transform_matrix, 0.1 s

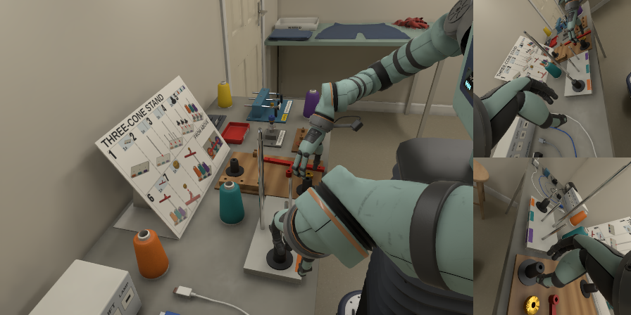R 373 -68 79, 0 0 -100, 56 83 0, 40, tips 13 13 105, 20 65 105, 5 66 105. L 358 321 202, -1 0 -100, -66 75 0, 32, tips 13 -17 105, 20 -62 106, 5 -62 105. Base. Camera 325 627 587, 28 -78 -55, -95 -29 -7
right matrix: -0.828 0.560 0.003 0.373 0.560 0.828 0.001 -0.068 -0.002 0.002 -1.000 0.079; gripper: 0.040; thumb: 0.013 0.013 0.105; index: 0.020 0.065 0.105; middle: 0.005 0.066 0.105
left matrix: -0.755 -0.656 -0.006 0.358 -0.656 0.755 -0.001 0.321 0.006 0.003 -1.000 0.202; gripper: 0.032; thumb: 0.013 -0.017 0.105; index: 0.020 -0.062 0.106; middle: 0.005 -0.062 0.105
base: 0.000 0.000 0.000

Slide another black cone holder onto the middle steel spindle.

right matrix: -0.828 0.560 0.003 0.372 0.560 0.828 0.001 -0.068 -0.002 0.003 -1.000 0.074
left index: 0.020 -0.063 0.105
